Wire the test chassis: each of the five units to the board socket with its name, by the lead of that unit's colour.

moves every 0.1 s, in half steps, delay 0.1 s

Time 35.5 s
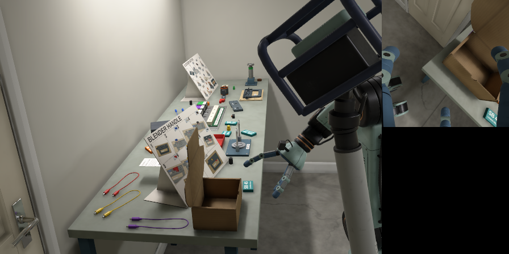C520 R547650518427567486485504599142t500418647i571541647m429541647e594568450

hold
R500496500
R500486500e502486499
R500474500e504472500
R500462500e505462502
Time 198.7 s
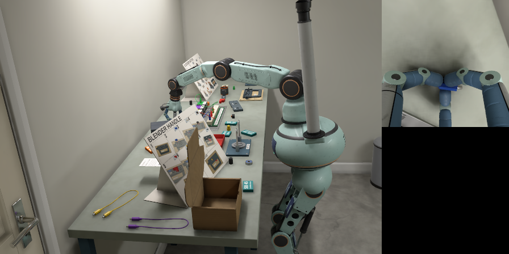C520 R459693802483597516484482597010t500487631i508502632m485509632e536607742

Rt500493501i508506500m494503500
Rt500492501i512509500m492504500
Ri510507501m496502500
Ri506504501m500500501
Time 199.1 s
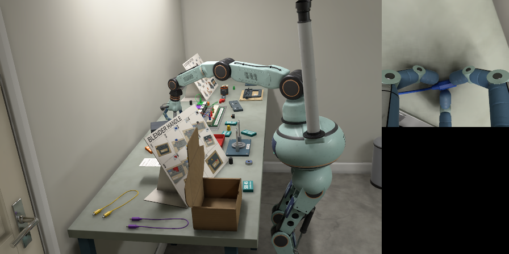C520 R459693802483597516484482597027t500479632i517508632m479512632e536607742

Rt500498501i502502501
hold
hold
hold
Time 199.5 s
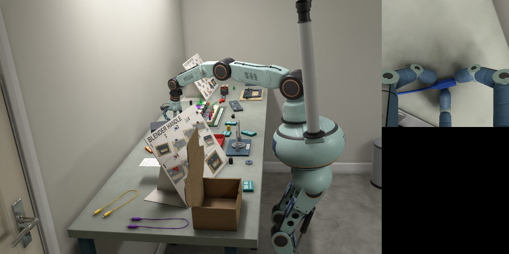C520 R459693802483597515484482597030t500478632i520511633m480512633e536607742

R500498500
R500492500500502500500t500499501
R499484498503504501500
R498482496503508503500
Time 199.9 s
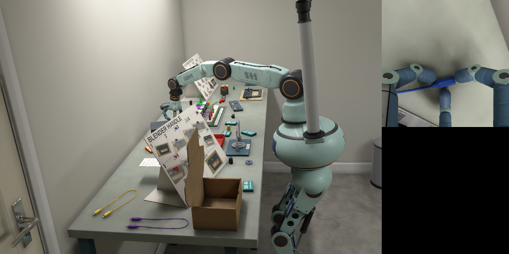C520 R459692802483597516485482597030t500477633i520511633m480512633e537606742

R498480495502512505500
R497480493504518509500
R494478492507524510500
R492478488509530511500
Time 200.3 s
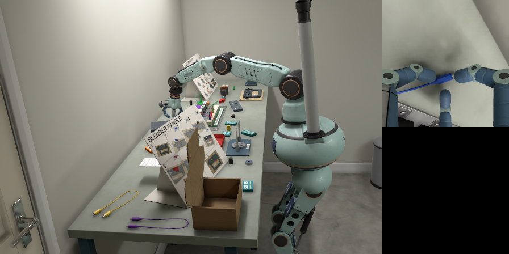C520 R458687800480595522499477597031t500477633i520511633m480512633e537596739

R492480488508530514500
R492484488508530514500
R495488489508528512500
R494490492507526510500
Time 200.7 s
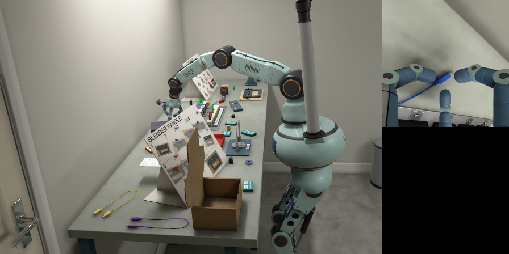C520 R456684798477592532520472594031t500477633i520511633m480512633e537590735

R494490492507526510500
R494490492507524510500
R495492494507524510500
R497494493507524510500
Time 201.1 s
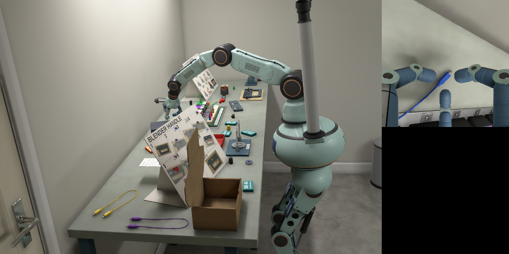C520 R455681797477588541539470587031t500477633i520511633m480512633e536586731

R496494491507524510500
R495494494507524510500
R495498494507524510500
R495500494507524510500
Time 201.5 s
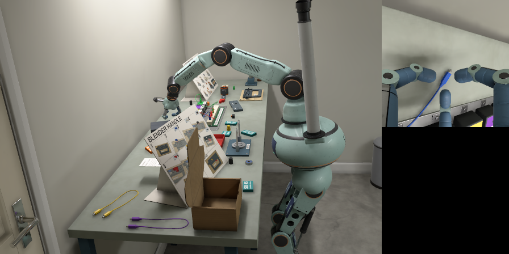C520 R454680796479584550557469576031t500477633i520511633m480512633e535585728

R498498495506522508500
R498500496505518506500
R499500498504512505500
hold
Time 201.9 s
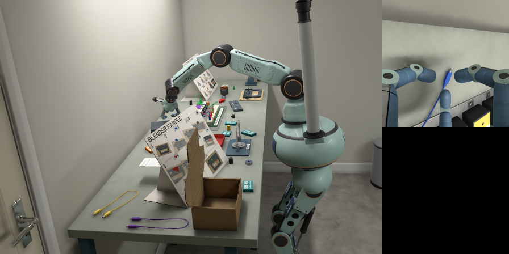C520 R454680795482581556569470566031t500477633i520511633m480512633e533586726

R500500500
hold
hold
R509506509
R519512518501496502500
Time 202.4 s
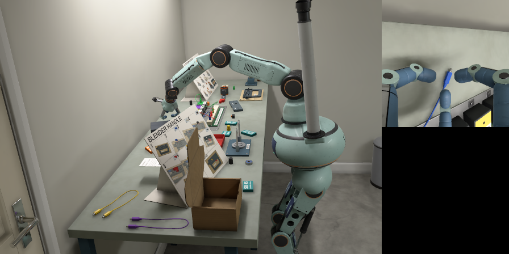C520 R454680795482580557570469565031t500477633i520511633m480512633e533587725

R526518523
R527522525500494500500
R524530524500494500500
R520534519
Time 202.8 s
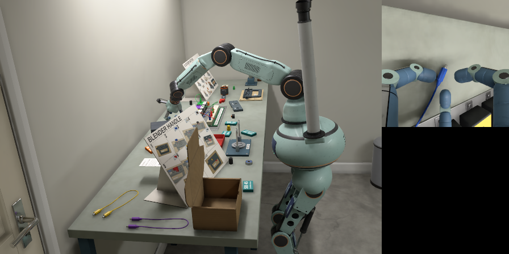C520 R459684800479580557568470567031t500477633i520511633m480512633e535586728

R512530512500498500500
R508526507
R503520503
R501514502
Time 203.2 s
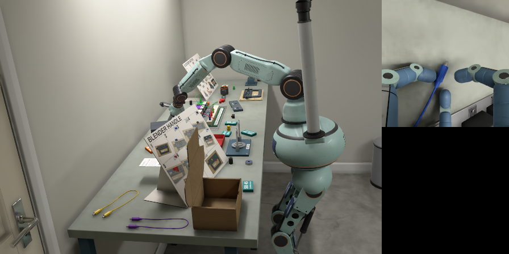C520 R462691802479580556567470568031t500477633i520511633m480512633e535588731

hold
hold
R500504500t500505500i496498500m505497500
R500506500
R500508500t500505500i496498500
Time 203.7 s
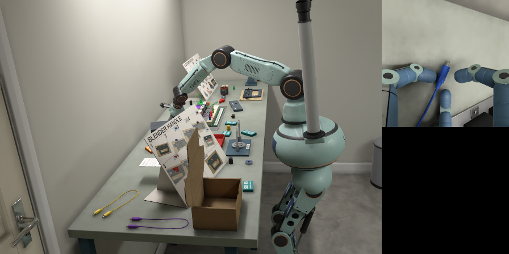C520 R462691802478580556567470568029t500477633i520511633m481511633e535589731

R500508500t500504500i496497500m505497500
Rt500504500i496497500m504497500
Ri496497500m504497500
Rt500504500i495498500m504497500
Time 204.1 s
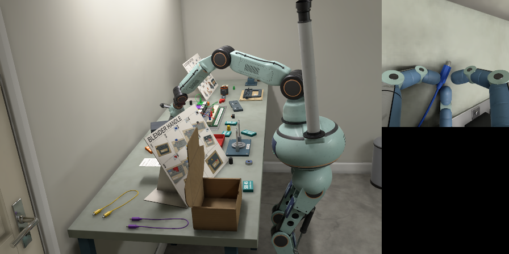C520 R462692802478580556567470568016t500484633i515508633m487508633e535589731

Rt500504500i495498500m504497500
Rt500499500i495498500m500499500
Rt500500499i498499499m501498498
Rt500503497i495497496m505496496
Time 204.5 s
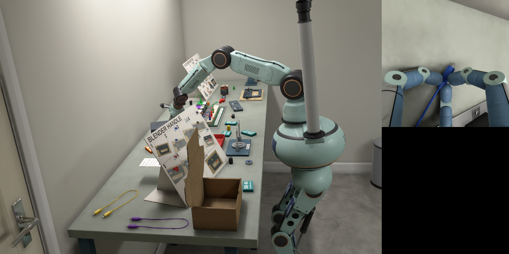C520 R462692802478580556567470568010t500486633i511506633m490507634e535589731

R500502500
R500496500
R498490501t500504498i497499499m505496496
R500484500t500505498i498499500m505496496
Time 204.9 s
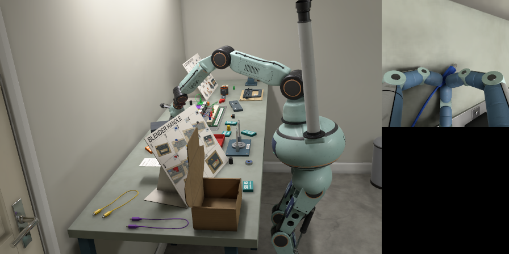C520 R462692802479580556567470568006t500487632i508504630m492506632e535589731

R500478500
R500474500t500503499i498499500m504496497
R500474500t500503498i497499499m505495496
R500474500
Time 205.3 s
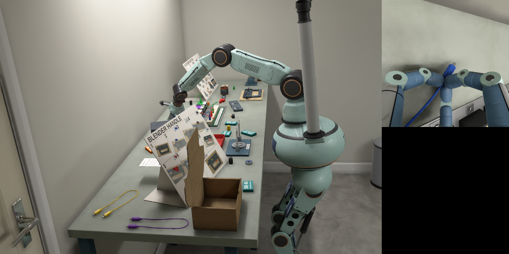C520 R462687802478580556567470568003t500488632i506504630m492506632e535586730

R500484500t500504498i497498498m506495495
R500496500
hold
R500500500
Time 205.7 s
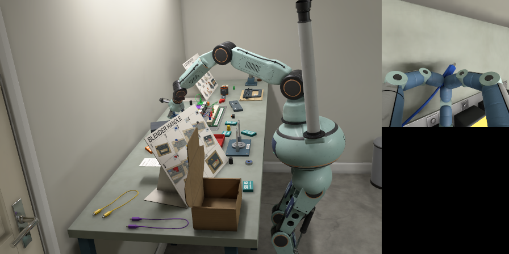C520 R462684802479580556567470568002t500488632i506503630m492506632e536584730

R500498500
R500482500
R502462499498500501500
R508436498495504502500
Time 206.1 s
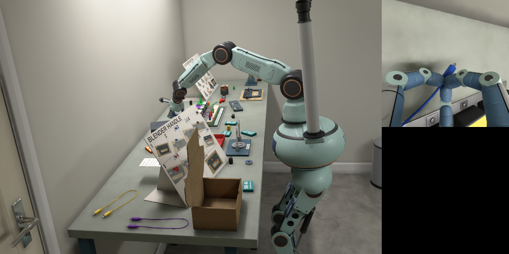C520 R462681802478580556567470568002t500489632i506503630m492506632e537581730

R513418499489506505500
R520422495482510508500
R526440495476514511500t500505497i497500498m506494495
R529458496474518510500
